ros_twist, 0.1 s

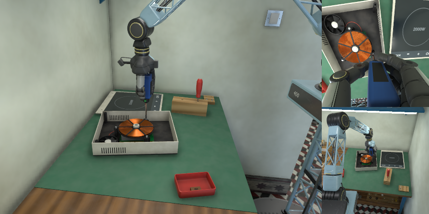R 767 -182 186, -3 -10 -99, -11 -99 11, 36, tips 0 -28 175, 30 14 173, 0 31 178, -30 30 178. Base. Camera 685 741 557, 0 -90 -43, -100 -2 4

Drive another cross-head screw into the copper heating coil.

twist: {linear: {x: 0.007, y: -0.005, z: 0.017}, angular: {x: 0.00, y: 0.00, z: 0.00}}
gripper: {position: 0.021}
thumb: {thumb_x: 0.000, thumb_y: 0.000, thumb_z: 0.000}
index: {index_x: 0.000, index_y: 0.000, index_z: 0.000}
middle: {middle_x: 0.000, middle_y: 0.000, middle_z: 0.000}
ring: {ring_x: 0.000, ring_y: 0.000, ring_z: 0.000}
cmd_vel: {linear: {x: 0.000, y: 0.000}, angular: {z: 0.00}}
